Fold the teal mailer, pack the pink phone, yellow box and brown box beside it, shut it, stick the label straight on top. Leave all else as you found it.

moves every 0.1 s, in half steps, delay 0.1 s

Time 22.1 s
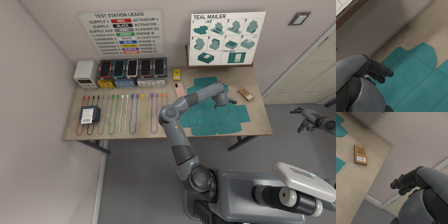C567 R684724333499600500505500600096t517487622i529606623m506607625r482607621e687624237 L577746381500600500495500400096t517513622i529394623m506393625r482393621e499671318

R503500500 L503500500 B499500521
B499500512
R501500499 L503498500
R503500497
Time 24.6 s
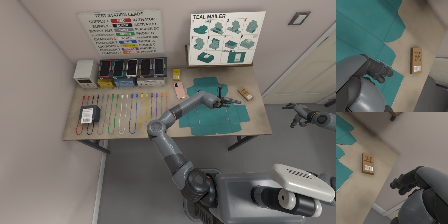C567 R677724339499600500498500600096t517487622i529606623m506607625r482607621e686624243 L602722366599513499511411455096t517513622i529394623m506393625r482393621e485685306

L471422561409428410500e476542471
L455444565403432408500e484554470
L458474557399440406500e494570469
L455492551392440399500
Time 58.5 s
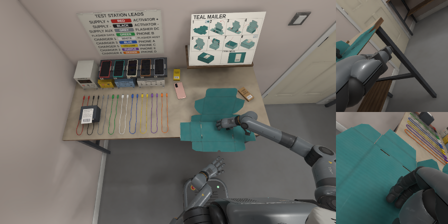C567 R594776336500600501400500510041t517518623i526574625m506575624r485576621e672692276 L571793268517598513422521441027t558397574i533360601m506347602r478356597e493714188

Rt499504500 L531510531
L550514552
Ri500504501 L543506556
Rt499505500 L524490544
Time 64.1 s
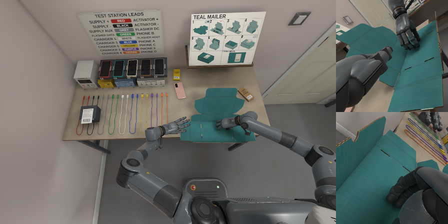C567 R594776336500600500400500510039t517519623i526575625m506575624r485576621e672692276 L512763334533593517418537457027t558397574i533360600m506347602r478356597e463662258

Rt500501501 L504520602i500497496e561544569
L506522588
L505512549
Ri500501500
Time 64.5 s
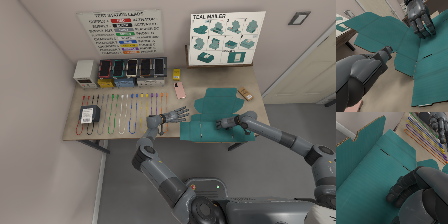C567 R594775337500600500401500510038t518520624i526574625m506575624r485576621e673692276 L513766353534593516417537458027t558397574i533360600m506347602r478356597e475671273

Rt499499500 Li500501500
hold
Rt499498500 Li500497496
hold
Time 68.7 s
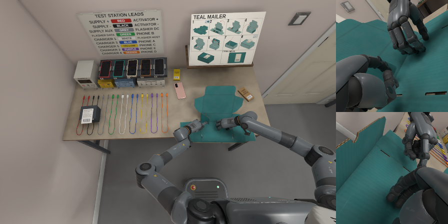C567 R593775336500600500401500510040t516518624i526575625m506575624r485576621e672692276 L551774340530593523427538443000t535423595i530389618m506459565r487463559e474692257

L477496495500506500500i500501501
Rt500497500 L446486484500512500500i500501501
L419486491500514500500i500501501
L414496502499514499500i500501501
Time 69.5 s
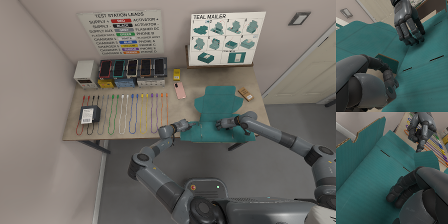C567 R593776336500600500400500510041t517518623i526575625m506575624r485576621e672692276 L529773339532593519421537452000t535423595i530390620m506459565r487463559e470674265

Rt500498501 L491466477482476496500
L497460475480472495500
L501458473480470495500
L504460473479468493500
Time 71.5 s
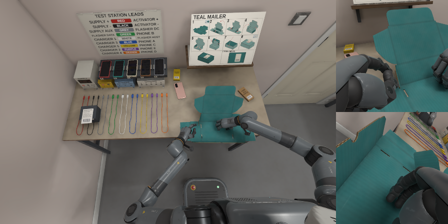C567 R593776336500600500401500510040t517519623i526575625m506575624r485576621e672692276 L539751321558581509495514401000t535423595i530390620m506459565r487463559e466698217

Lt500505507i500498499m500500503
Lt498527524i501491495m500495522r500502509
Lt491573530i502487491m500469545r500488539
Lt485593513i502485489m500426543r496447554
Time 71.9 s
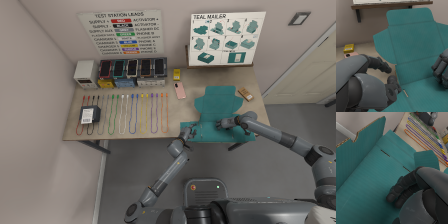C567 R593776336500600500401500510040t517519623i526575625m506575624r485576621e672692276 L539751320558581509495514401000t534438611i530385617m506458579r487464565e466698216

Lt485580492i501488490m500415518r493414536
Lt489549482r493425509
Lt495523486r496460492
Lr499486493
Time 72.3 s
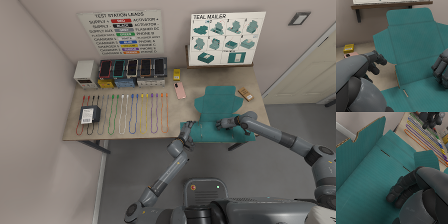C567 R593776336500600500401500510040t517519623i526575625m506575624r485576621e672692276 L539751321558581509495514401096t518529614i532371606m506372609r481382611e466698217

Lr499491494
Lt500502498
L508504500499492496500t500494506i499505505m500505505r500504505
Ri500501501 L521506496500480492500t500488509i499511510m500511510r501510509
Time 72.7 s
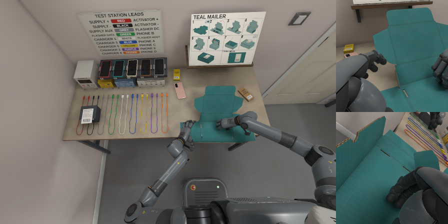C567 R593776336500600500401500510040t517519623i526575625m506575624r485576621e672692276 L539751321558581509495514401096t517536607i532370606m506369607r480371605e466698217

Rt499497501 L530512493501470487500t500490508i499511510m500512510r501511509
L534516494503468486500t500489506i499512509m500512509r501506504
Ri500502500 L535522498503468489500t499494504i500504502m500502500r500504503
L535528501504470490500t499504498i500504502m500502501
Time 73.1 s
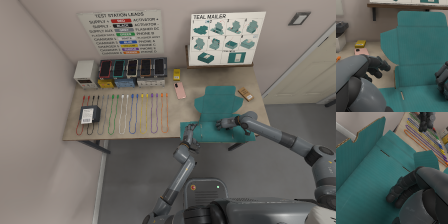C567 R594775336500600500401500510039t517519624i526575625m506575624r485576621e673692276 L545753320563575523518515403096t517523617i530384618m506383619r481382614e482712205

Rt499496500 L535534504507472490500t500503498i500502501m500502501r500504503
L535542507510476496500t500498500
L528536508510482498500i500502501
L517518505m500501501
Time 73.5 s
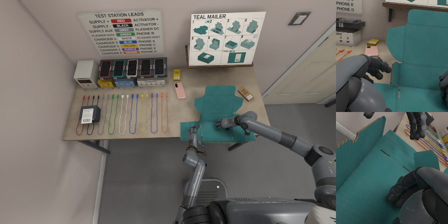C567 R593775336500600500401500510040t517519624i526575625m506575624r485576621e672692276 L552761321560570539537519409096t517523617i530386619m506385620r481386617e510723195

hold
hold
hold
Rt499496500 L500492531
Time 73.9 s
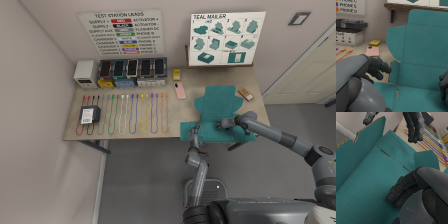C567 R593775336500600500400500510040t517518624i526575625m506575624r485576621e672692276 L553762321560569541539520410096t517520618i530387619m506386621r481386617e518724193

L503484559
L505488569e485518567
L506498562499504501500
L509502551499508501500t501498501
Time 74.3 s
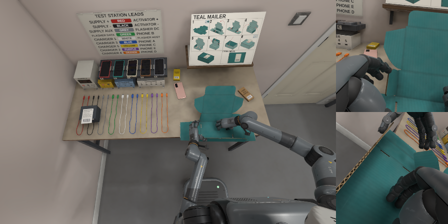C567 R593776336500600500401500510040t517518623i526575625m506575624r485576621e673692276 L553760332560569541539520410096t516522617i530387619m506386621r481386617e516726203

L515502539500510500500t502496501
L523504522500508500500
L528504511500506500500t502496501
Ri500501500 L527508504500504500500t501497501
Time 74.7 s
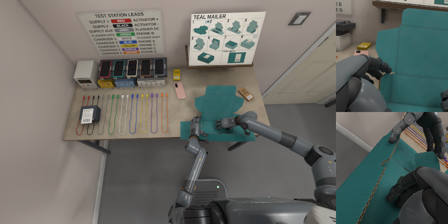C567 R593776337500600500401500510041t517518623i526575625m506575624r485576621e673692276 L557760339562569536532519407096t517520617i530387619m506386621r481386617e511727213

Rt500497501 L521510496500502500500t500498501m500501500r500504502
L514510489497502500500t499495502i500502501m500502501r501505503
Rt500498501 L507506484496504499500
L503504489i500503501m500503501r500503501
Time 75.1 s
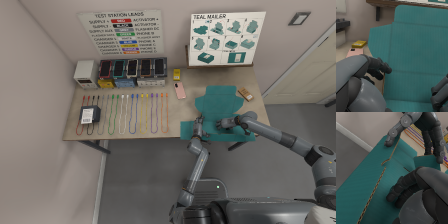C567 R594775336500600500401500510041t516518624i526576625m506575624r485576621e673692276 L561761337563570534530518406096t517518618i530388620m506386621r482390620e512727213

Lr500502501
hold
Ri500499500
Lt499500500i500499500
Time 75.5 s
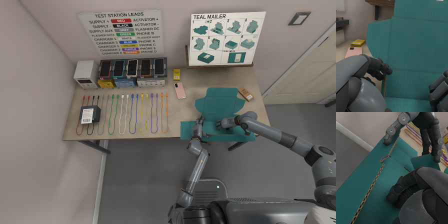C567 R594775336500600500400500510041t516518624i526576625m506575624r485576621e673692276 L561761336564569533529518406096t517516619i530390620m506386621r482392621e510727213

L501504504t499501500m500502501
L504504513t499503499i500497499m500500499r500497498
L506506520t500506498i501495497m500497498r499492495
L504506521499502501500t500507497i501493496m500495497r499492495
Rt501498500 L503508517t500506498m500495498r499492495
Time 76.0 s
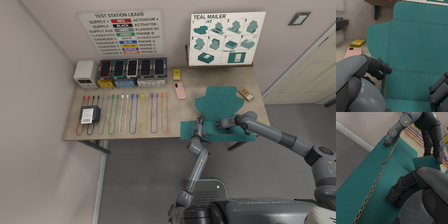C567 R593775336500600500400500510040t516518624i526575625m506575624r485576621e673692276 L561762337564569533529518406096t517520618i530387619m506385620r482389619e511727214

L502510513i500496498m500496498
L501514507t500501499
L501514504i500499499
L501514501i500501500
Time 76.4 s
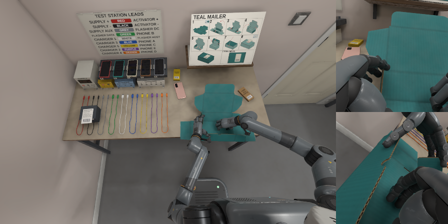C567 R594776336500600500400500510041t516518624i526575625m506575624r485576621e673692276 L562763339564570532528517406096t517528615i531380615m506379617r481381614e510727217

Lt499500500m500502500
Li500503501
Rt502498500 Li500504502m500503501
Lt498500500m500504502
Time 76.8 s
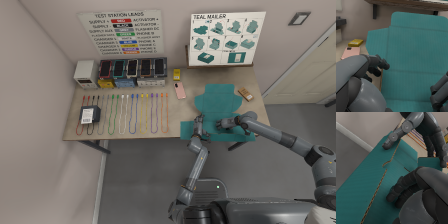C567 R594776336500600500400500510041t516518624i526575625m506575624r485576621e673692276 L562763339564570532528518406096t518526616i531379614m506378616r481381614e511727217

Ri500499500 L500510500t499494503m500503501r500504503
L499508499t499493503
L496504499
L494502497
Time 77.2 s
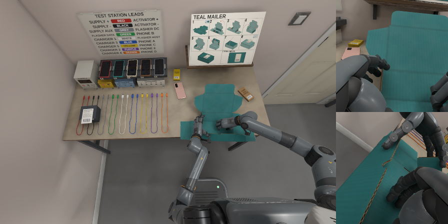C567 R594776336500600501400500510041t516518623i526575625m506575624r485576621e673692276 L562763339564570533528518406096t518525616i531381615m506379616r481384616e511727216

Rt502499501 L496502496i500503501
L497502497
L497500497t499496502
L496500496
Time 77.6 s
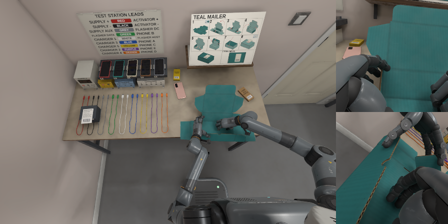C567 R594775336500600500400500510040t517518624i526575625m506575624r485576621e673692276 L561763338564570532528518406096t518522617i530383616m506380616r481385617e510727215

L497500494499502499500
L499500493
L500502489497502500500
L501504484497502500500
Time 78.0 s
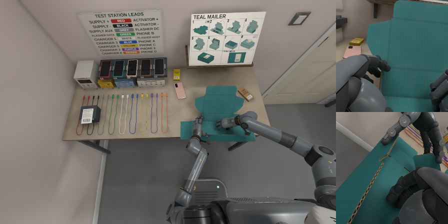C567 R594775337500600500400500510040t517519624i526575625m506575624r485576621e673692276 L561762336565570531528517405096t518521618i530384616m506381616r481385617e508726214

L503506480497504500500
L505508480497504500500
L504508482497504500500
L504510484497504500500
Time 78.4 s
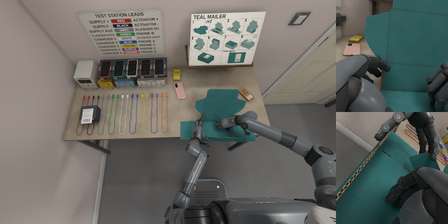C567 R594775337500600500400500510040t517518624i526575625m506575624r485576621e673692276 L561763332565570528526515404096t517520619i530384616m506380616r481385617e506726211

L503510486496502499500
hold
hold
hold
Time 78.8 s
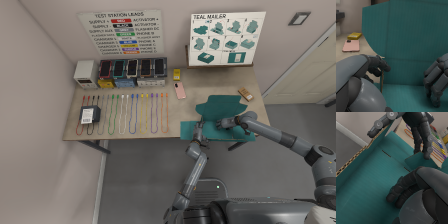C567 R594775337500600500400500510040t517518624i526575625m506575624r485576621e673692276 L561764328566571526524513404096t517520619i530384616m506379616r481385617e505725209

L507504501497496500500
Rt501499500 L514504500497492500500
Ri500501500 L518506498497488500500e539506488
L517506500496488499500
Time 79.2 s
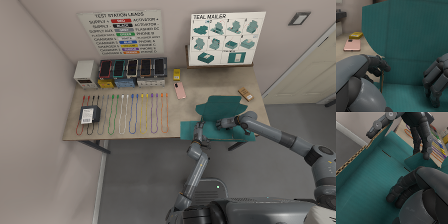C567 R594775337500600500400500510040t517518624i526574625m506575624r485576621e673692276 L562764328565571528527512405096t517519619i530384616m506378616r481385617e509726208

L517506500496488499500
L514506500496488499500e537504491
L516506501494490500500e528504497
Ri500500501 L517506503496490499500e528502500
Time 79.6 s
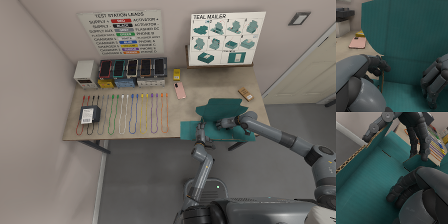C567 R594776337500600500400500510040t517519623i526575624m506575624r485576621e672692276 L565765328562571533536511407096t517519619i530385617m506378615r481385617e517727205

L517508503496490499500e530502498
L517508503496492499500e527502498
Ri500501500 L511506503496494499500e516502501
Le504500504
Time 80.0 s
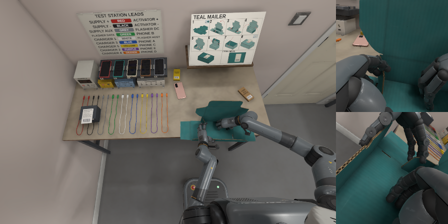C567 R594775336500600501400500510040t517518624i526574625m506575624r485576621e673692276 L568765328560572536543509410096t517519619i530385617m506377615r481385617e524727204

hold
Ri500501500
hold
L503506506
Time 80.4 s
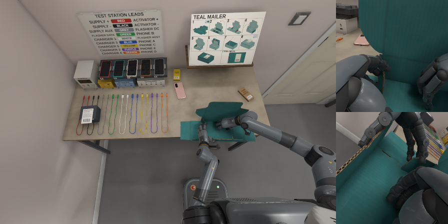C567 R594775337500600501400500510040t517519623i526575625m506575624r485576621e673692276 L568766328560572536544509411096t517519619i530385617m506377615r481385617e525727204

R503510497 L501508507e485502510
R503496494t501498500 L500510506e477502512
R503474491 Le479502510
R503440489t500499500
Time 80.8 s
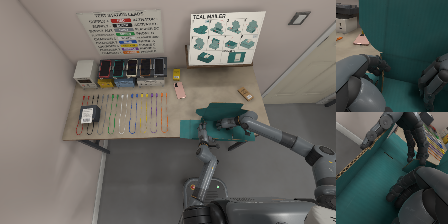C567 R594775336500600500400500510041t518518624i526575625m506575624r485576621e673692276 L568767328559572536544509411096t517519619i530385617m506379616r481385617e523727205

R507414482t499501500e542456494
R514410480e544452493
R522422483i500499500e541458487 Lt500499500
R542448491500506506500e544470473 Lt500498501i500501501
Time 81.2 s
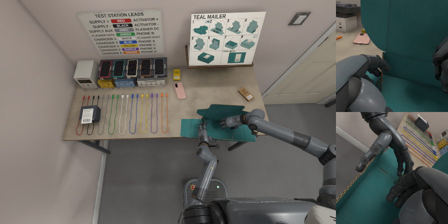C567 R597757332500600501401500510041t517518624i526575625m506575624r485576621e682684274 L568767328560572536544508411096t517519619i530384616m506379616r481385617e522727205

R565472499503512511500e551474457 Lt500497501m500503501
R586490501504518518500 Lt500499500
R600496500506524523500 Lt500500499i500499500m500502501
R606502498507526524500 Lr500501500
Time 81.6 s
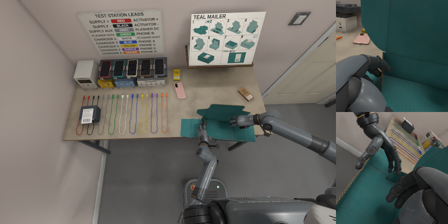C567 R611752332490599504403490520040t517518624i526575625m506575624r485576621e693678265 L568767329560572536544508411096t517517619i530385617m506379616r481385617e522727205

R607508496507526524500 Lt500497500i500503501m500505503r500503502
R605514496507526524500 Lt500496501i500504502
R603518498506526523500 L501502501t500496502m500506503
R598518500506522520500 Lt500499501i500501501
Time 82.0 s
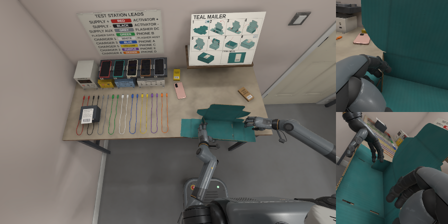C567 R633753332474596513412471538040t517518624i526575625m506575624r485576621e702675248 L568767329560572536544508411096t517515619i530387618m506381617r481388619e522727205

R584516509504514513500e503520466 Lm500504501
R567522532501508507500e490526502 Lm500504502r500501500
R550530555
R539542572500500500500 Lt500499500i500501501m500504502r500501500
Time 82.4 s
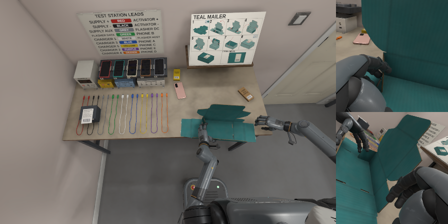C567 R650757336467593518419462545040t517518624i526575625m506575624r485576621e703680241 L569767328560572536544508411096t517515620i530387619m506382618r482389619e522727206

R532548576 Lt500497501i500502501m500505502
R517534551 Lt500496501i500502501r500501501
Lt500496501i500503501m500505502
Lt500496501
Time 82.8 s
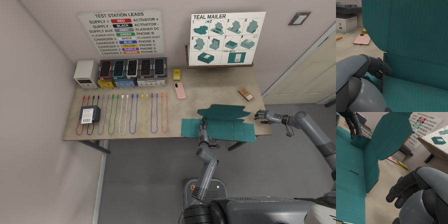C567 R655765348467593518419462545040t517518624i526575625m506575624r485576621e694690253 L568767329560572536544508411096t517513620i530389620m506383619r482390619e522727205

Lt500495502i500503501m500505502r500501500
Lt500494502m500506502
Lt500494502i500503501
Rt504502501i500504500m500501500 Lt500493502m500506502
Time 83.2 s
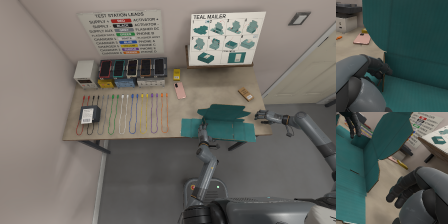C567 R655765348467593518419463545040t517518624i526575625m506575624r485576621e694690253 L568767329560572536544508411096t517511621i529392621m506384620r482391620e522727205

Rt529517498i502522499m500513503r500504501 Lt500492502i500503502m500506502r500501501
Rt549537486i504542491m500538501r498517501 Lt500491502i500504502m500506502
Rt547556469i506555478m500559490r495549491 Lt500491502i500504502m500506502r500502501
Rt520563457i505542477m500557479r495553484 Lt500491502i500505502m500506502r500502501
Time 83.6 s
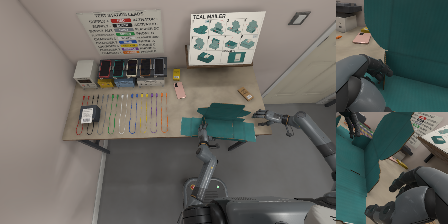C567 R655765348467593518419463545046t557541618i529606621m506601628r484587623e694690252 L569767329560572536544508410095t517504623i529396623m506389621r482392620e522727206

Rt493550464i503524482m500533482r496541481 Lt500482503i499514504m500515503r501507500
Rt486528480i501510491m500513490r498518488 Lt500483502i499514504r501512500
Rt490509496i500503497m500502498 Lt500484500i499513502m500512502r501512500
Rt495497505i499493507m500481511r501491506 Lt501489499i500508500r500504501
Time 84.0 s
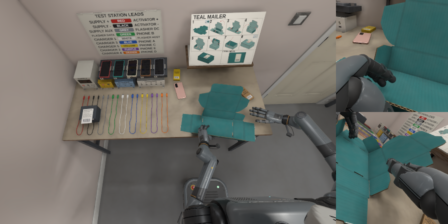C567 R655765348467593518419463545028t563599576i533641599m506646608r479638604e694690252 L569767329560572535544507410065t517487626i528409627m506403625r483402621e522727206

Rt492489513i498484514m500426514r505447517 Lt501491498i500506499m500505500r500504501
Rt484483515i498480516m500399477r508407491 Lt501491498i500506499m500506500r500503500
Rt478484512i498479513m500422444r507416452 Lt501481493i499517496m500517498r500502500
Rt484489506i498485508m500468445r503455444 Lt501482493i499516496m500516498r500502500
